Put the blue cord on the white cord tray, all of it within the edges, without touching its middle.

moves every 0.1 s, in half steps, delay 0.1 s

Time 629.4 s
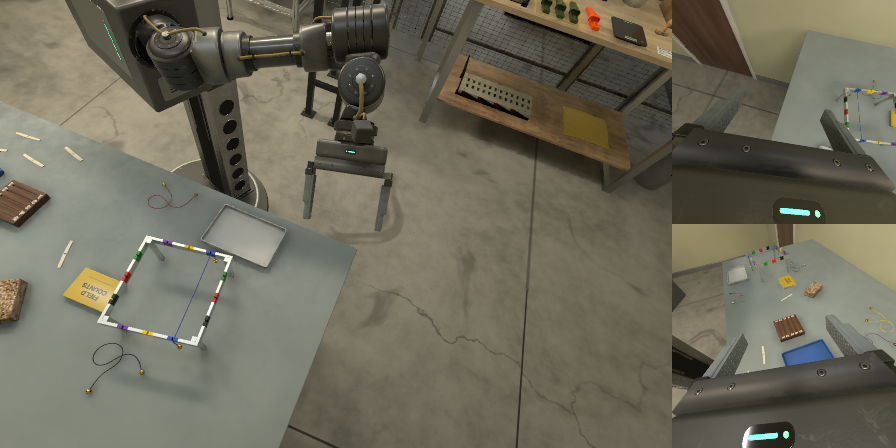C559 R288641398572542444443489418110e244635495 L520618319494564424404518522110e523604425

hold
B496500501
B487500503
B473500506
B460500509
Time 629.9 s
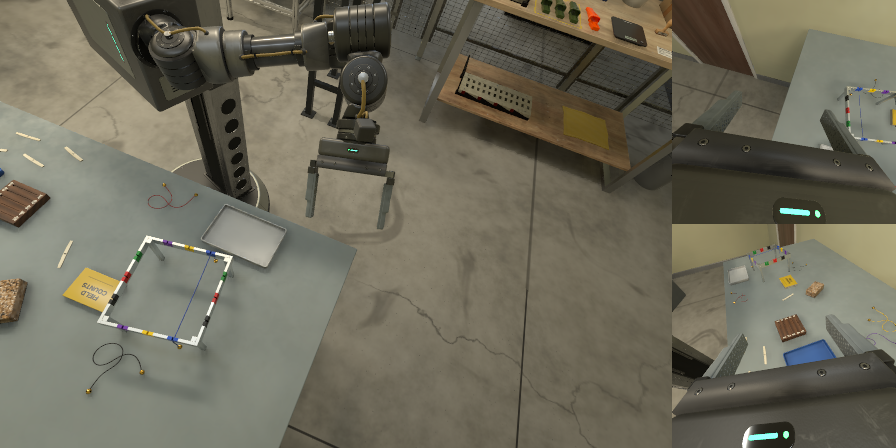C559 R289642398572542445443489418110e245635496 L521618320495565424404518522110e525604426

B449499512
B440499514
B435499514
B433499513
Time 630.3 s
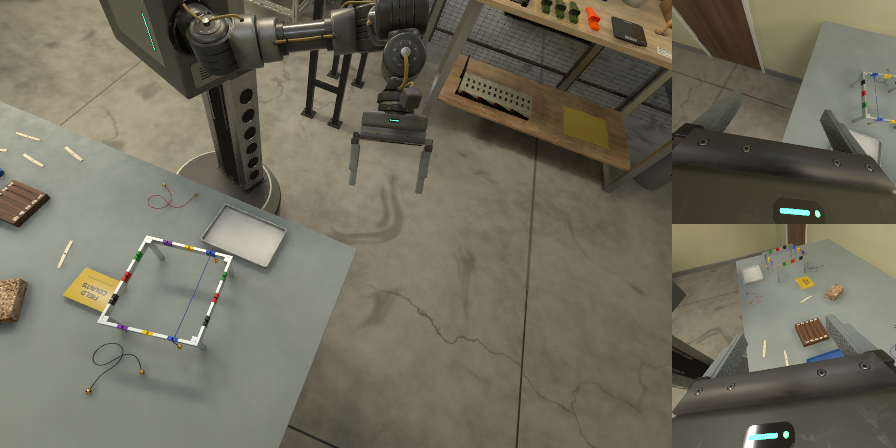C559 R308641412574542447447489416110e258635506 L543618342498564424403518518110e540604445

B435499514
B439499513
B446499511
B456500510
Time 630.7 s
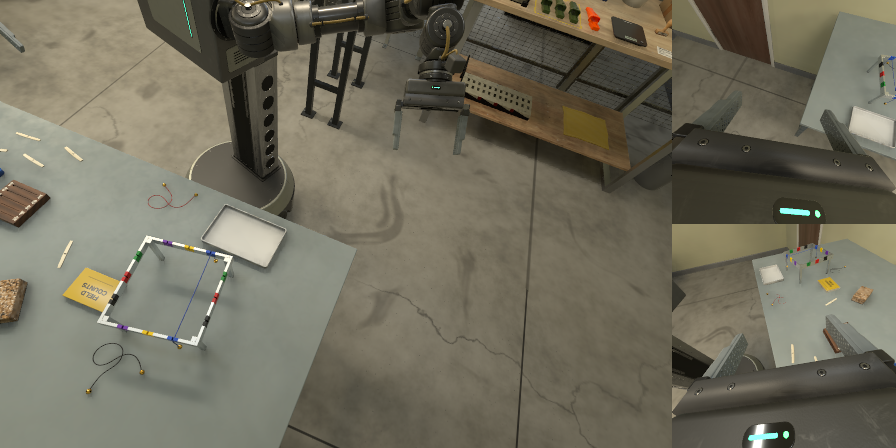C559 R328641428576542450450489414110e275635520 L566618368500564423403517514110e559604470

B470500506
B484500503
hold
hold
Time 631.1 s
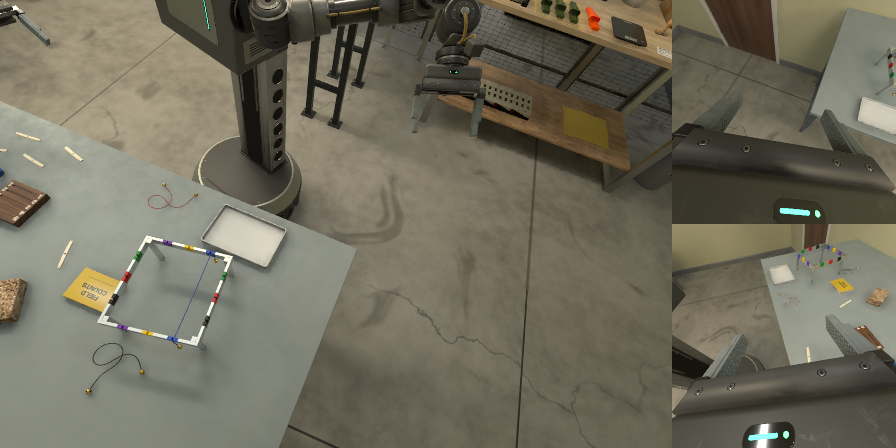C559 R337641435577542451451489414110e283635528 L575618379501564423402517513110e568604483

hold
hold
hold
hold
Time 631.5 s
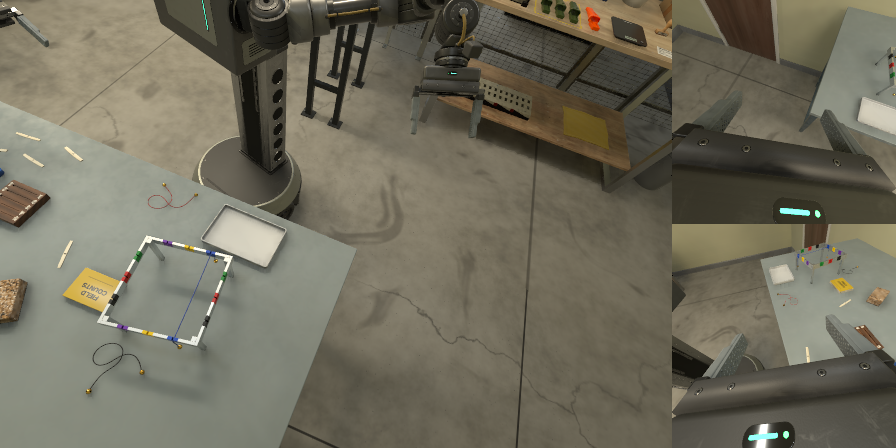C559 R336641434577542451451489413110e283635527 L575618378502564423402518513110e568604483

hold
hold
hold
hold
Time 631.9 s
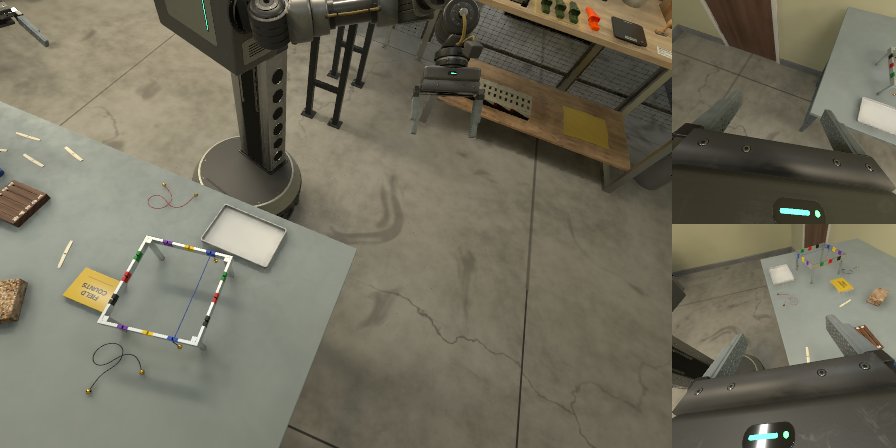C559 R336641434577542451451489413110e283635527 L574618378502564423402518513110e568604483

L490506490504488501500
L479514475512474502500e492458475
L456526459514468501500e487438456
L438534450515470504500e483436438
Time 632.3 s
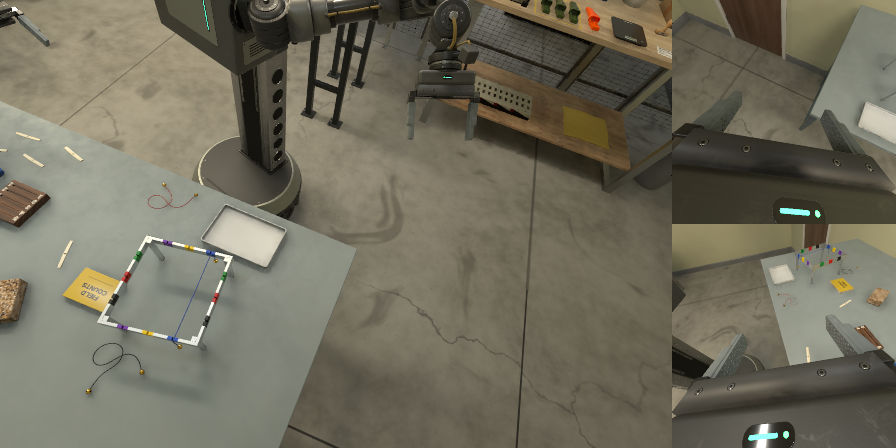C559 R337641434577542451451489413110e283635527 L572620375509568427401516502110e568601481

L417542446513472506500e476430424
L409548447513474506500e471432415
L400552453511476506500e460430409
L395554459509478508500e457440404
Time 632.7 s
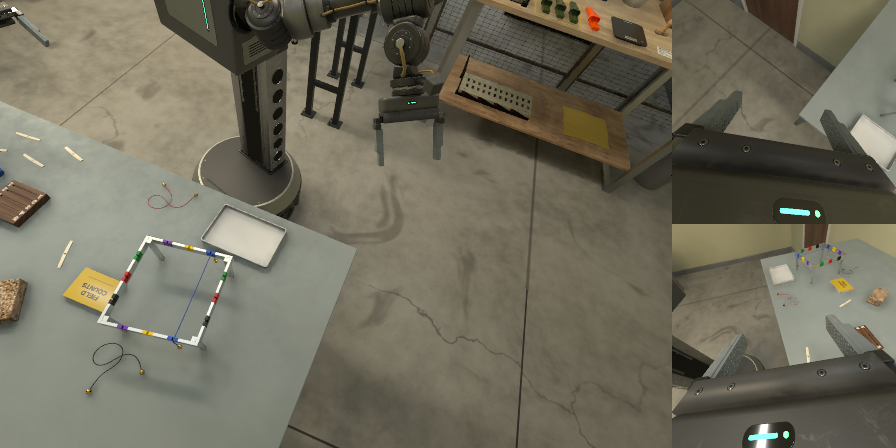C559 R336641434577542451451489413110e283635527 L555628364520575437402514485110e563587466

L391554464508482506500e447438403
L388554467508486506500e445454399
L390554474505488507500e446474401
L391554476502492507460e436470407
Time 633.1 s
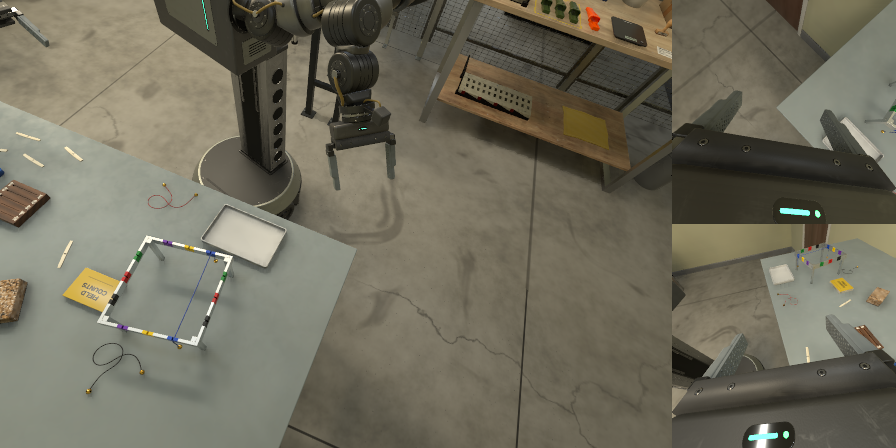C559 R336641434577542451451489413110e283635527 L533640357525579444404511473110e553574446

L387556478501496506460e430470408
L386556483502500504460e430484408
L384556484499504504460e433500411
L384556484498508506460e427502416
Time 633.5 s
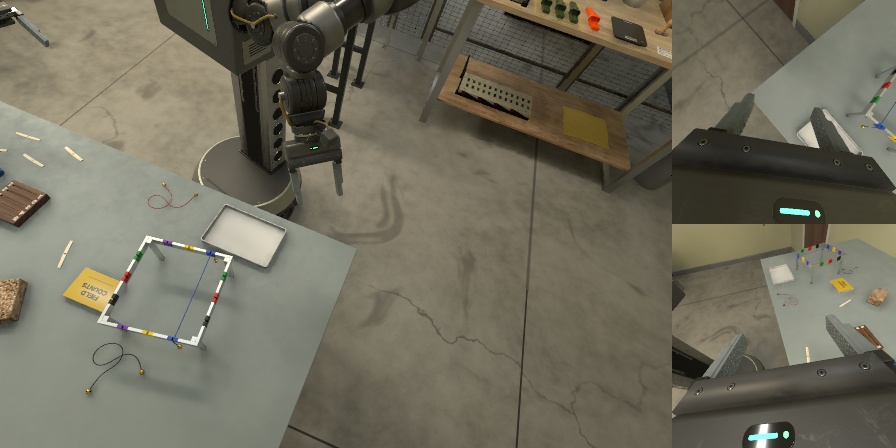C559 R336641434577542451451489413110e283635527 L510651353524581446405508471072e539570427

L386556485496512505470
L385558487495516503500
L383560486492520504500
L386562483492522504500
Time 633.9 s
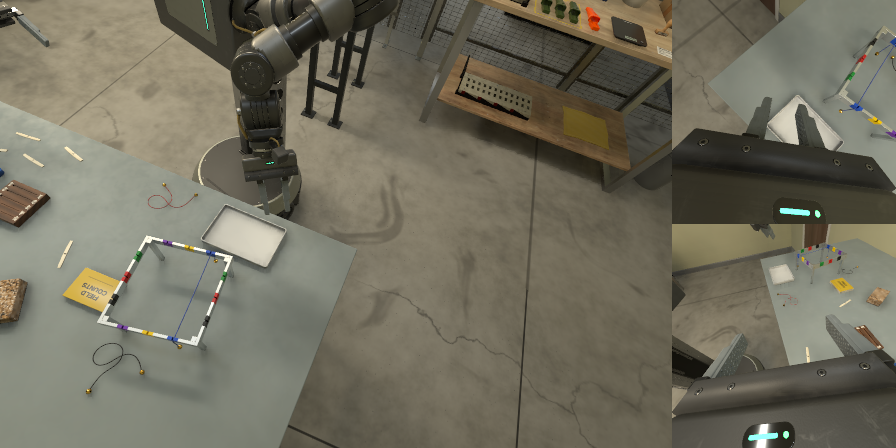C559 R336641434577542451451489413110e283635527 L487663350517580442403505478035e523570410

L389564478491524505500
L394566472491526505500
L409564466488530506500
L428558462486532504500
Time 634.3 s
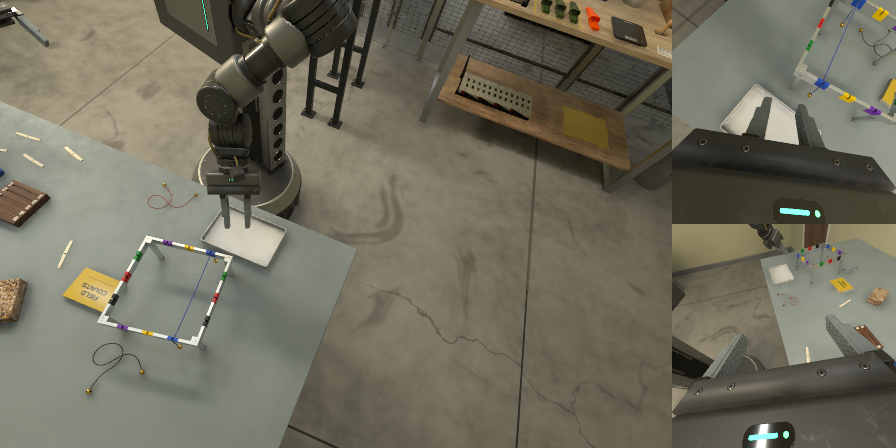C559 R336641434577542451451489413110e283635527 L465677345505576436400502494035e505576396

L454546465486532504500
L473532470488530503500
L491516482490520502500
L498504490
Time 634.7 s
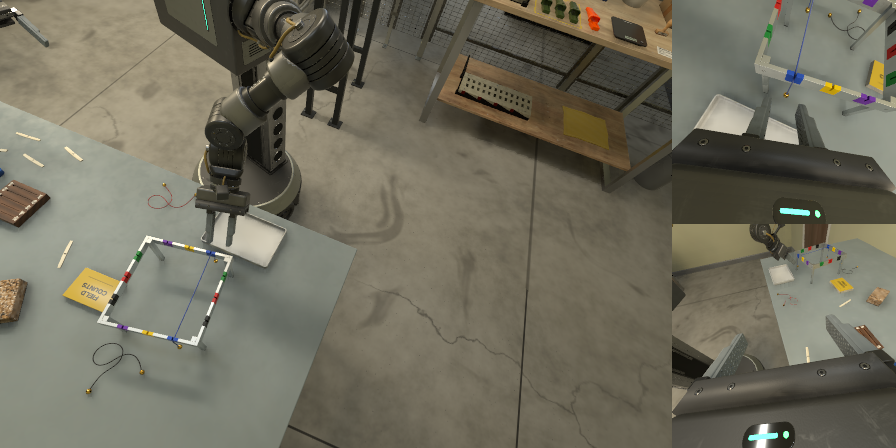C559 R336641434577542451451489413110e283635527 L456686339490571430401500514035e506588390

hold
hold
hold
hold
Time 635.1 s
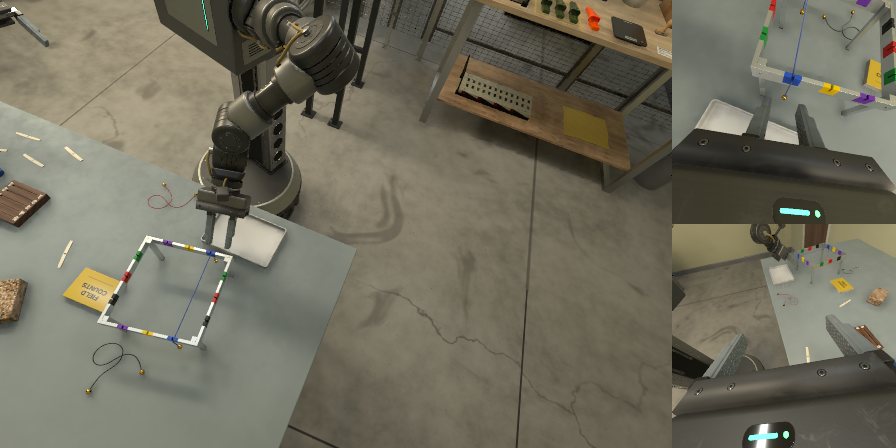C559 R336641434577542451451489413110e283635527 L456686339488570430401500516035e509590390

hold
hold
L499510489
L498520480
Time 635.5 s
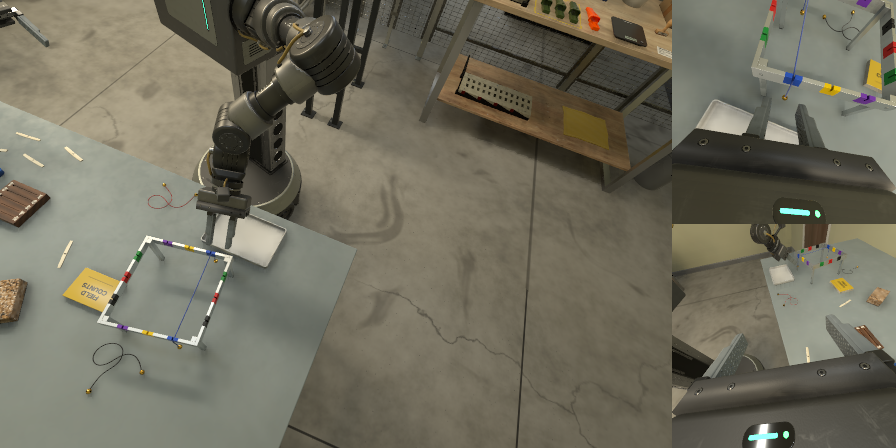C559 R336641434577542451451489413110e283635527 L456686338488570429401500516035e509590390

L497532469
L495536465
L495530468498500499500
L496520479
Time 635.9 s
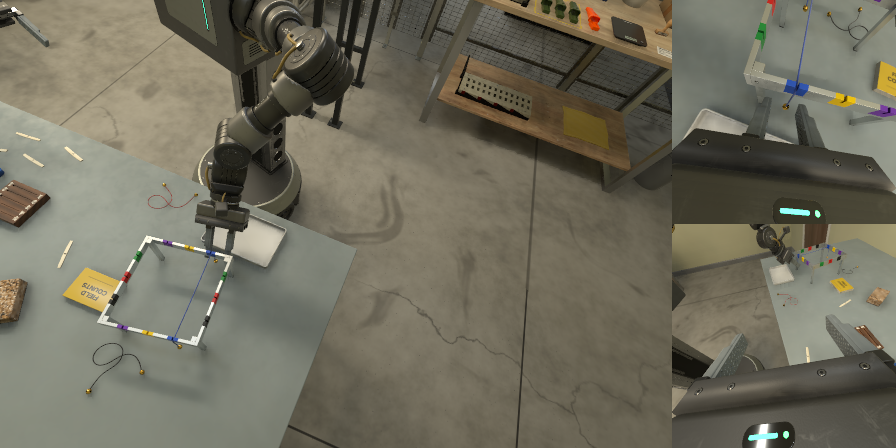C559 R336641434577542451451489413110e283635527 L455692332488570429401500516035e507594388

L498510490
hold
L500500500
L500500500500500500466
hold
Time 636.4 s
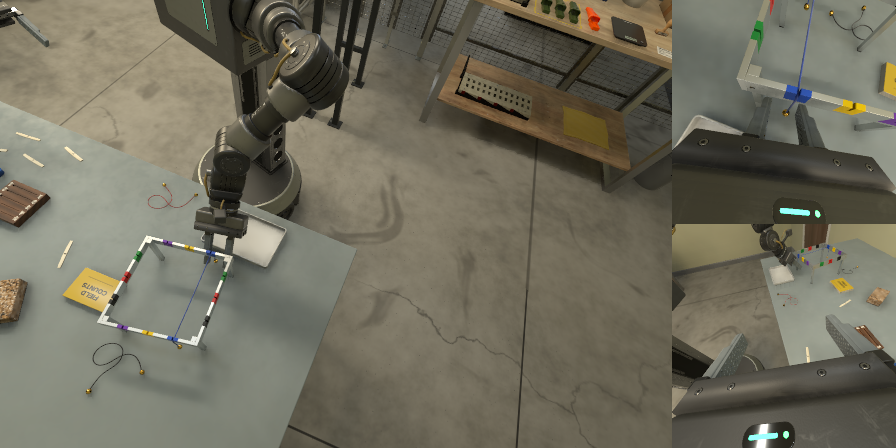C559 R336641434577542451451489413110e283635527 L455694330489569429401500516035e505596386

hold
hold
hold
hold
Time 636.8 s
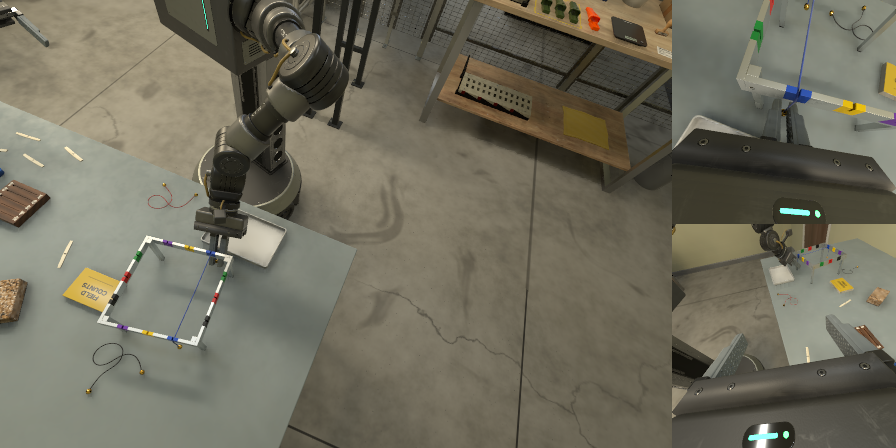C559 R336641434577542451451489413110e283635527 L455694330489570429401500516008e505596386

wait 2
L503486512502502501500
L504468527
L506438533
L506416531
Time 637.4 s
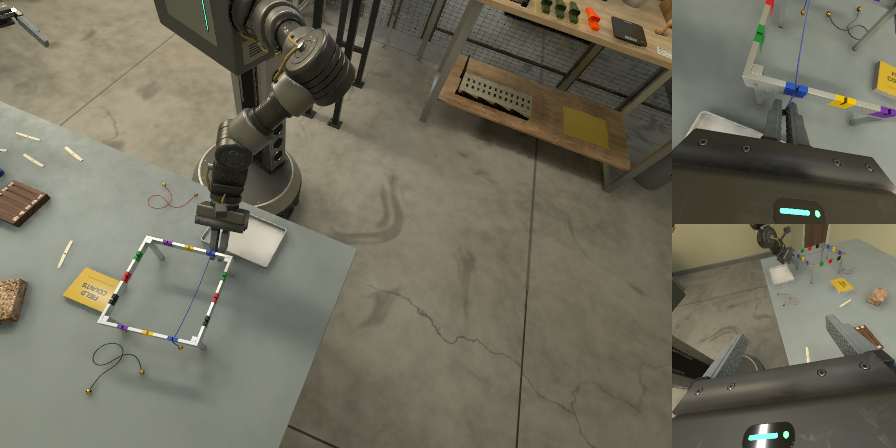C559 R336641434577542451451489413110e283635527 L456690333488570430401500517008e507595388

L502398510
L497392485498500499500
L493390458496502499500
L488396442494504501500
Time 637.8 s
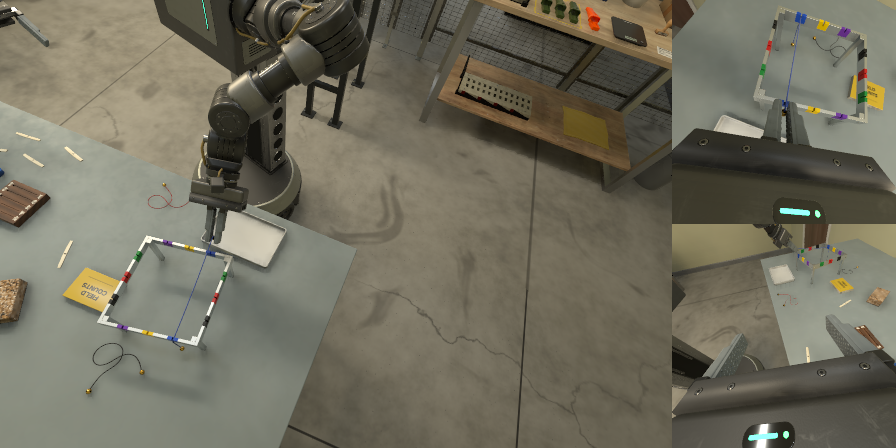C559 R336641434577542451451489413110e283635527 L456673335487570429402500517008e512584395

L485404426490506502500
L483414419488508503500
L482422414485510503500
L480426410485512503500
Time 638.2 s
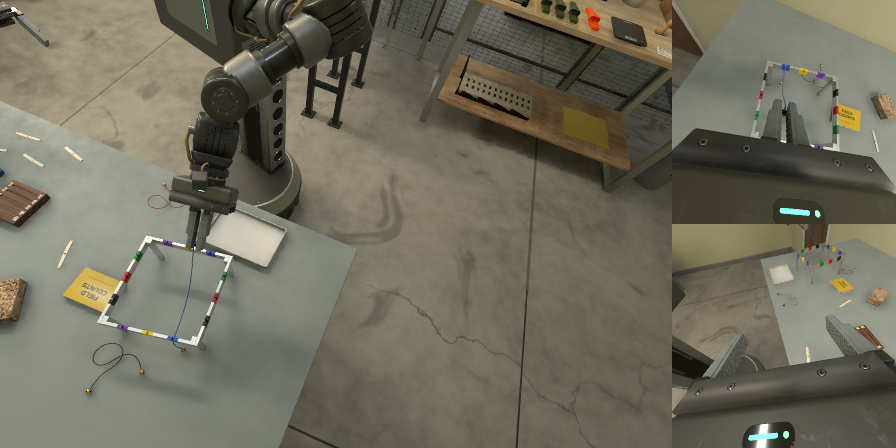C559 R336641434577542451451489413110e283635527 L453651319483564425402500522008e513578398

L480430407485512503500
L478432403485512506500
L476438402485510506500
L479440398486510504500
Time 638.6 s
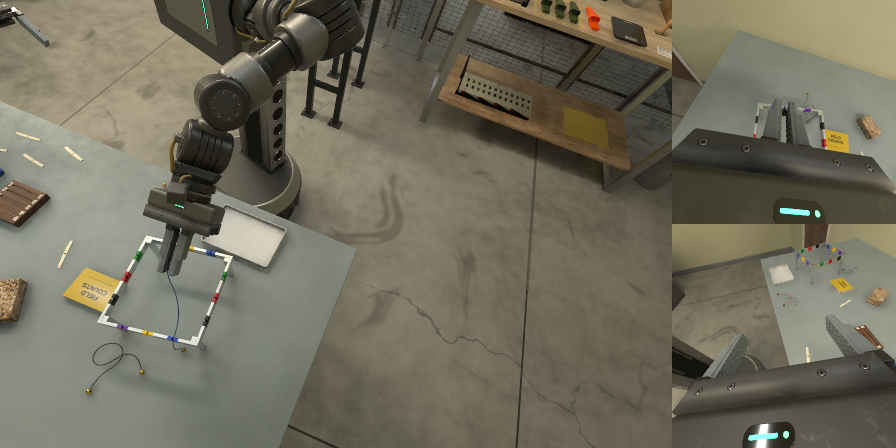C559 R336641434577542451451489413110e283635527 L448637300475556421405500530008e509578397

L480440404488508503500
L482438414490506502500
L485434436493504502500
L490430458496502502500
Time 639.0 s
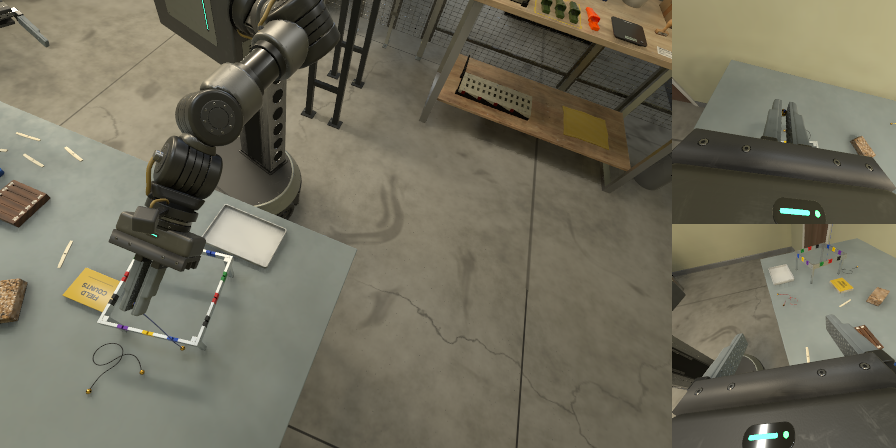C559 R336641434577542451451489413110e283635527 L445625281470550419406500535008e498579392

L496428476
L499428489499500502500
L498440496
L500456500
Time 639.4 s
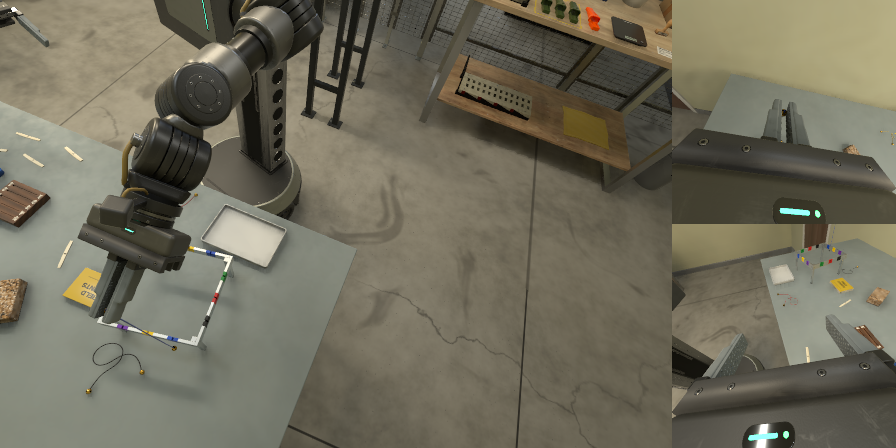C559 R336641434577542451451489413110e283635527 L444611277469549419407500536008e491577391

L500478500
hold
hold
L500500500
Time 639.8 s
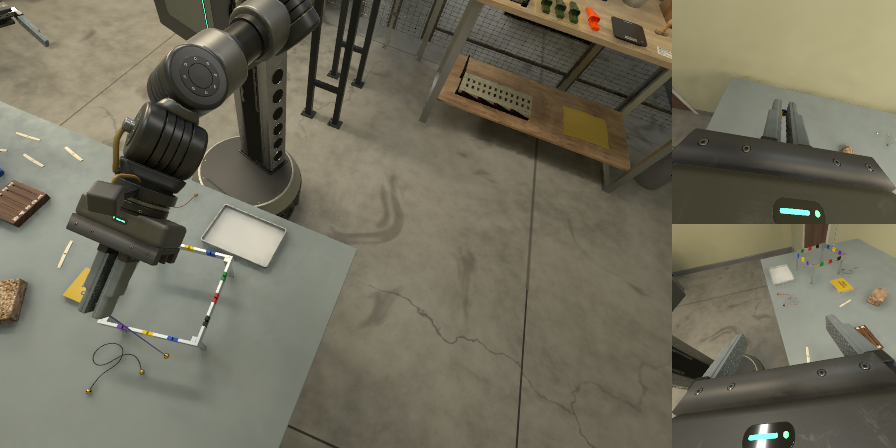C559 R336641434577542451451489413110e283635527 L443607276469549419407500536008e489575392

hold
hold
hold
hold
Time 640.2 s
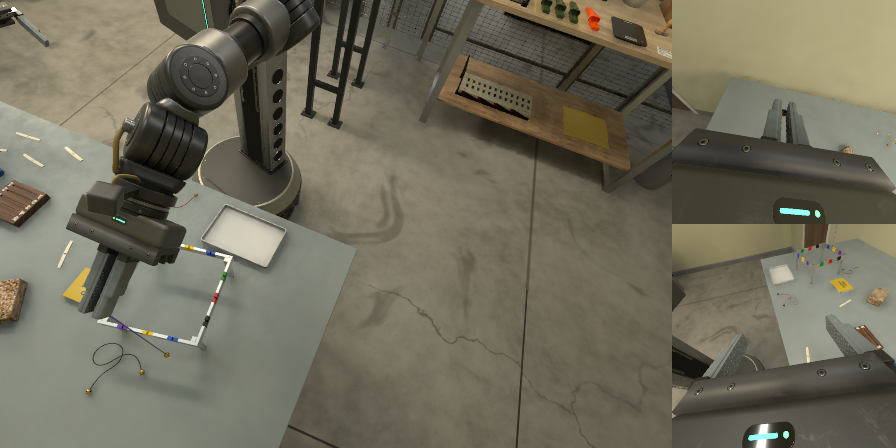C559 R336641434577542451451489413110e283635527 L443607276469549419407500536008e489575392

hold
hold
hold
hold
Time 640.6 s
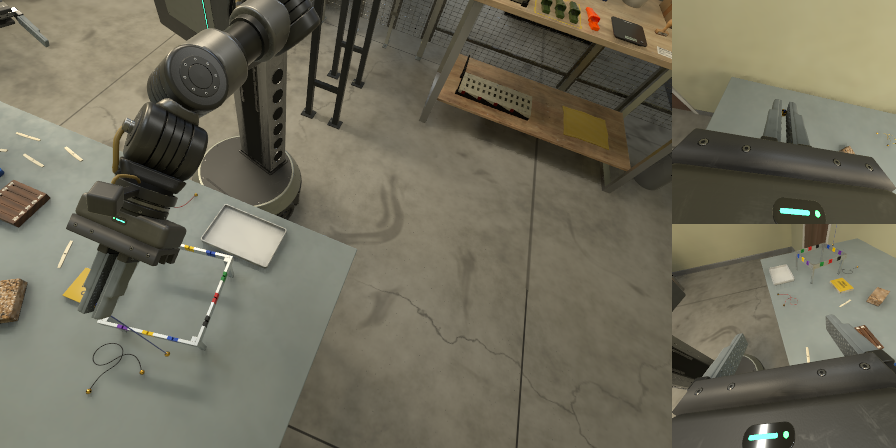C559 R336641434577542451451489413110e283635527 L443607276469549419407500536008e489575392

hold
hold
hold
hold
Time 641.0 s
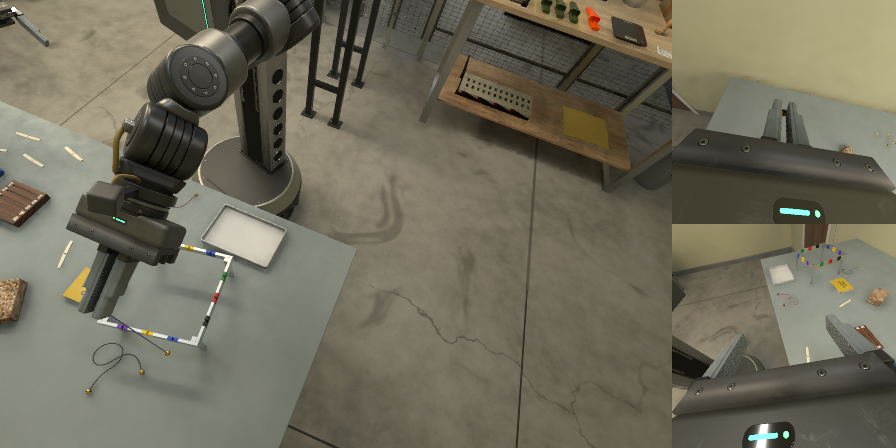C559 R336641434577542451451489413110e283635527 L443607276469549419407500536008e489575392

hold
hold
hold
hold
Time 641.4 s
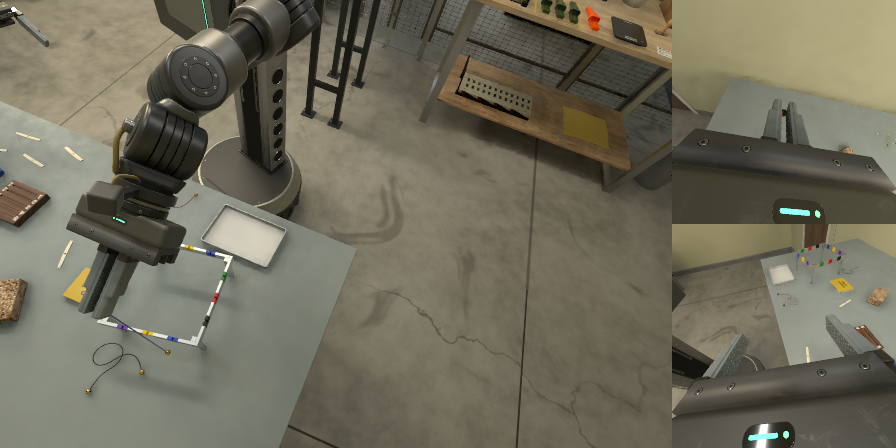C559 R336641434577542451451489413110e283635527 L443607276469549419407500536008e489575392

L505472507
L509444515501498498500
L515430530503498497500
L519436543504496498500
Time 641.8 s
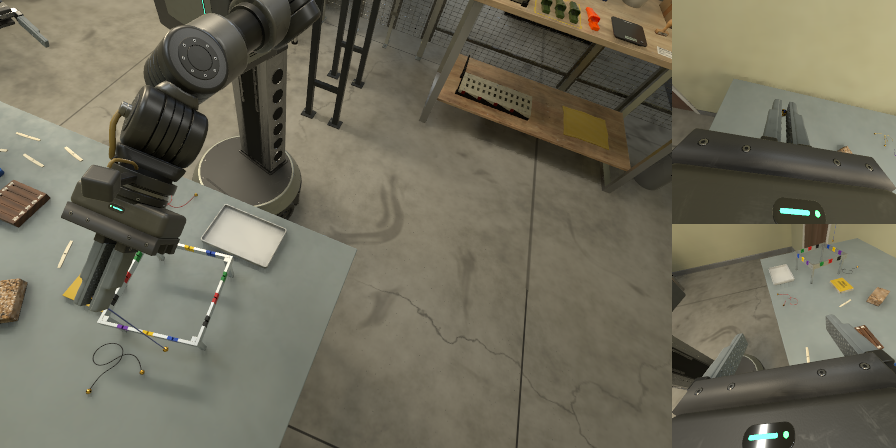C559 R336641434577542451451489413110e283635527 L445600278469550419406500535008e489573394

L526446554507494498500
L532456559508492496500
L536472570510492498500
L540482581510492498500e555466549
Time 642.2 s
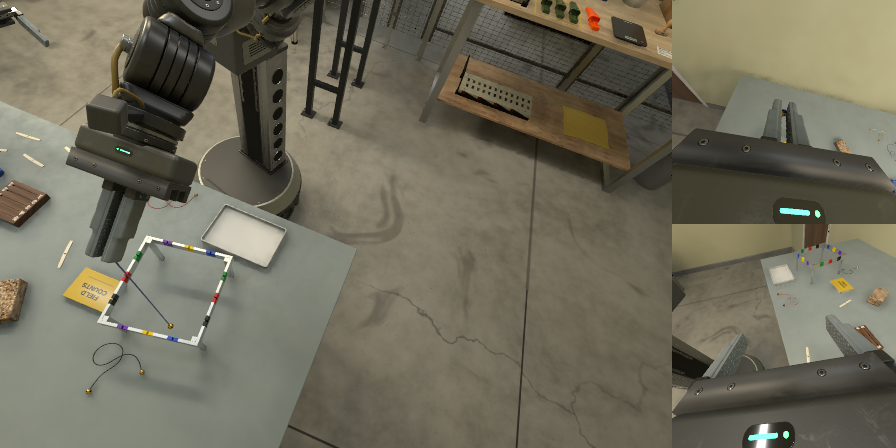C559 R336641434577542451451489413110e283635527 L450590289474553420405500531008e493564401

L549494596512490497500e569470555
L556506606514490496500
L560520610514490496500
L562532614514488496500
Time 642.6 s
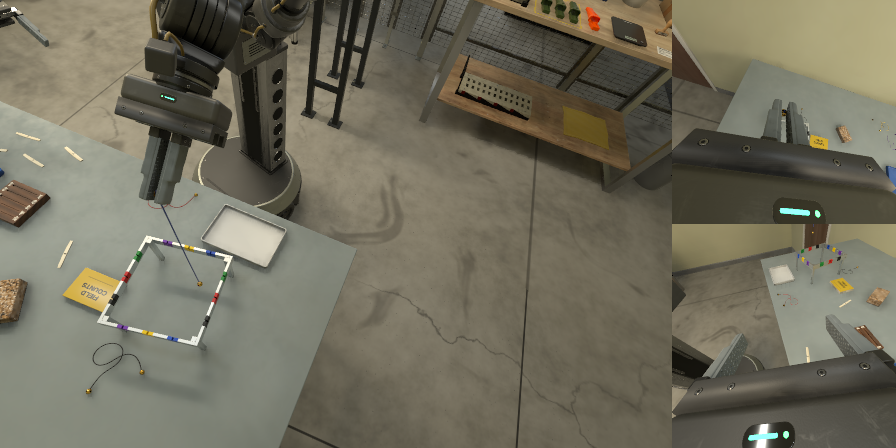C559 R336641434577542451451489413110e283635527 L458589306479559422403500526008e506557412

L561544613515488497500
L558554610515488497500
L551566600514490498500
L545574588512490497500
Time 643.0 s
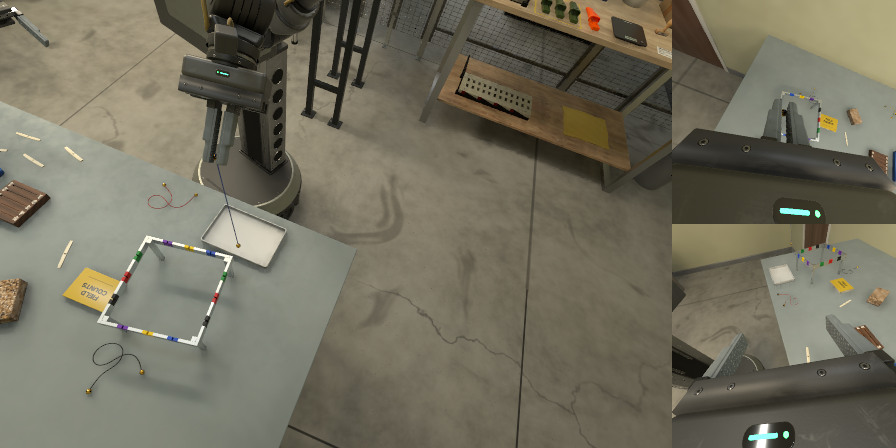C559 R336641434577542451451489413110e283635527 L472598331487566426402500517008e522557424

L538586574512490497500
L531592563512490497500
L512596558513492500500
L495592557511492499500
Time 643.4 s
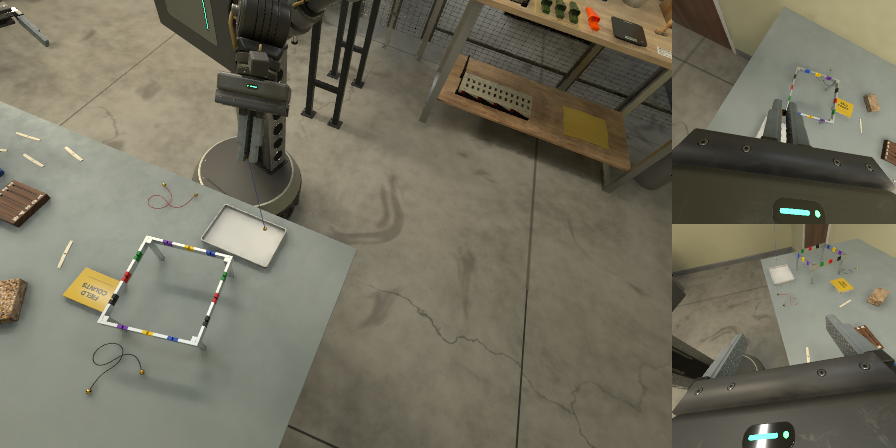C559 R336641434577542451451489413110e283635527 L479615346493572431401500511008e533562429

L466580552508494499500
L443572549507494498500
L431574545506496499500
L435580540
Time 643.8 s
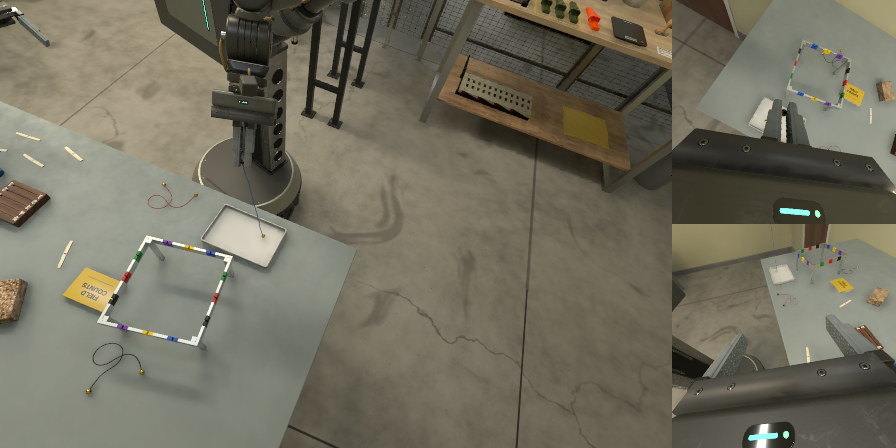C559 R337641434577542451451489413110e283635527 L471631356496575434400500506008e529561425

L440584539e423492446
L443584536e417508434
L439582512e414530418
L434578483e418548414
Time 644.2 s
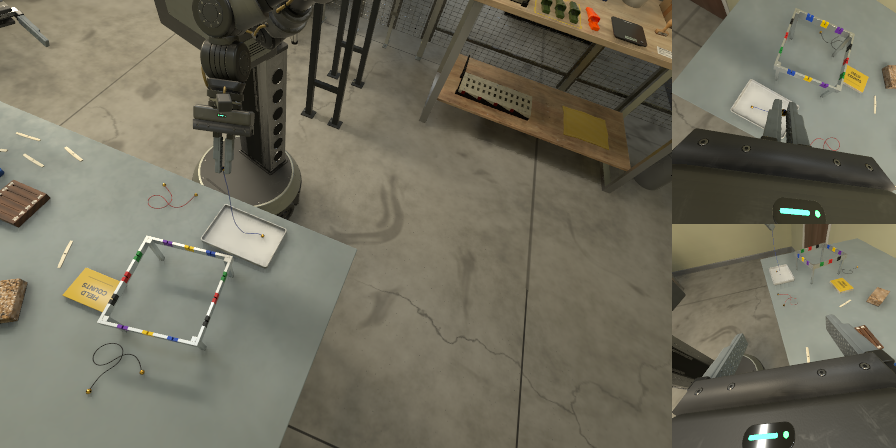C559 R336641434577542451451489413110e283635527 L459648364496576435400500506008e512559414

L449572451500502500500
L479564434499504502500
L530552440499504502500
L572548455496506502500
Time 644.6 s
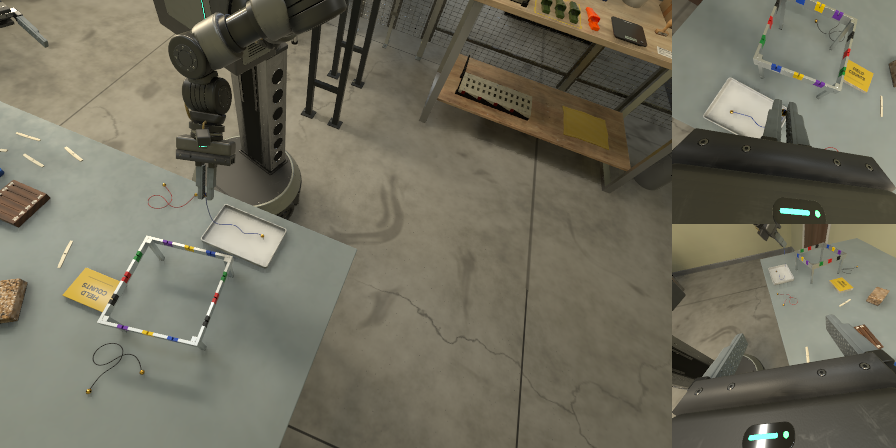C559 R336641434577542451451489413110e283635527 L451663354496576435400500507008e500569399

L587556472496506502500
L581572483497506500500
L568582483496504499500
L559588481496504499500
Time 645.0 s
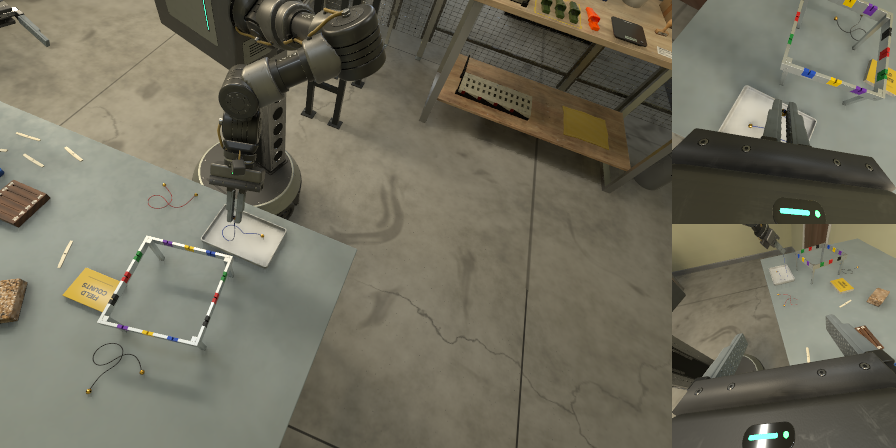C559 R337641434577542451451489413110e283635527 L467675349493575434401500511008e522587398

L552588483497504500500
L548582488497504500500
L542568493497504500500e576644549
L535554498497504500500e572662560
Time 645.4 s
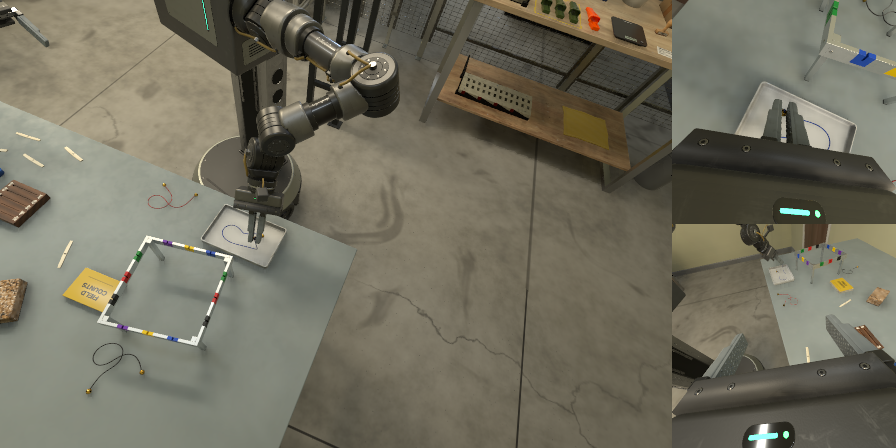C559 R336641434577542451451489413110e283635527 L477693345491574433401501514008e538610402

L531538499499502502500e552638560
L514524501e529602544
L514512501498500499500e513550526
hold
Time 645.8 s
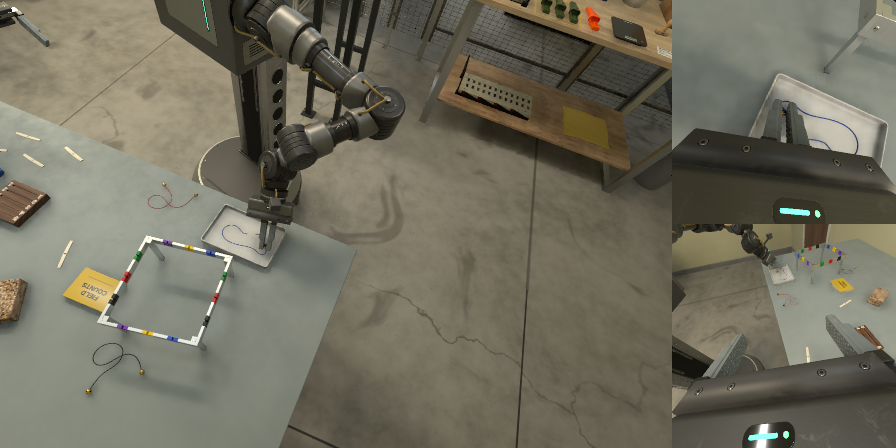C559 R337641434577542451451489413110e283635527 L482700345489573433401500515008e549637413

L500500500
hold
hold
hold
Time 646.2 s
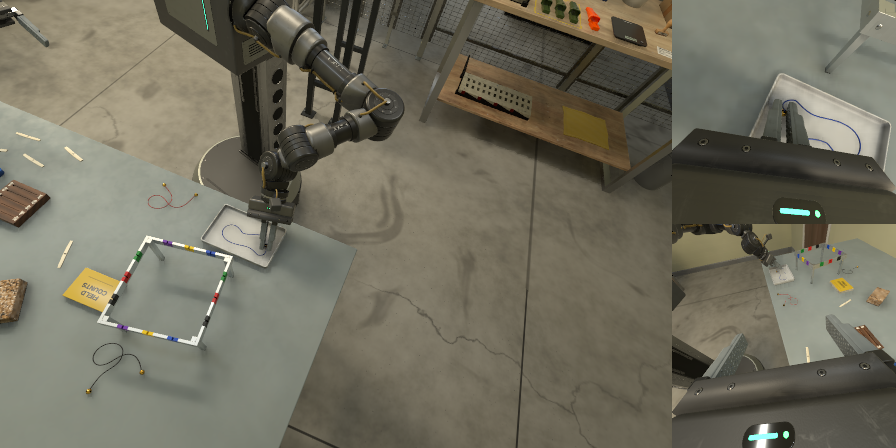C559 R336641434577542451451489413110e283635527 L483700345490573432401500515008e549640414

hold
hold
hold
hold
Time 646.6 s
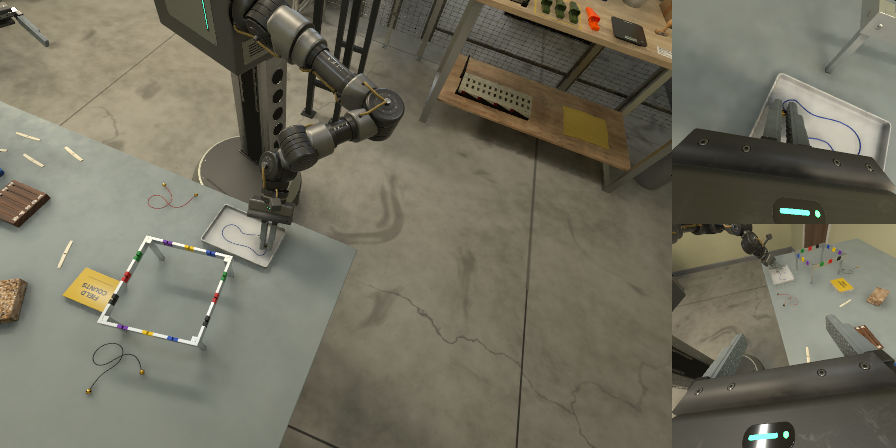C559 R336641434577542451451489413110e283635527 L483700345490573432401500515008e549640414

hold
hold
hold
hold
